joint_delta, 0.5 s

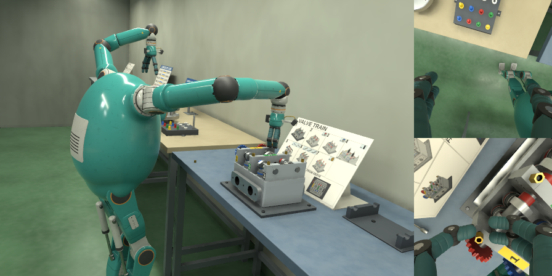R joints 89 96 -82 86 105 -87 157, 428 -516 1032, 0 -1 -100, -85 -53 0, 16, tips 0 -18 130, 12 15 130, -12 15 131. L joints 165 97 -130 94 -60 111 -68, 337 430 1255, 0 0 -100, 0 -100 0, 126, tips 0 75 145, 12 -74 147, -12 -74 147. Torso joints 484. Base. Camera -638 -1468 1400, 58 77 -24, 81 -59 7

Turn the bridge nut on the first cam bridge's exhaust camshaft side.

R505479510520494497543498t500502499i500500500m500500500 L499500500499500500499500 B500500500
